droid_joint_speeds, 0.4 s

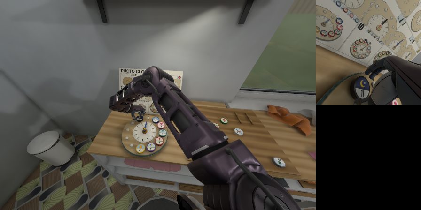R joints 103 7 -144 70 95 -76 120, 567 -161 50, -18 -10 -98, 40 -92 2, 51, tips 13 8 105, 20 71 105, 5 71 106, -8 34 55, -18 33 50. Torso joints 607. Base. Camera 124 -42 555, 64 -37 -67, -50 -87 0

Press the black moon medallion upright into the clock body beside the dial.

[0.09, 0.31, 0.21, 0.52, -0.50, 0.10, 0.57, 0.37, 0.000, 0.000, 0.000, 0.000, 0.000, 0.000, 0.000, 0.000, 0.000, 0.000, 0.000, 0.000, 0.000, 0.000, 0.000, -0.003, 0.000, 0.000, 0.000]
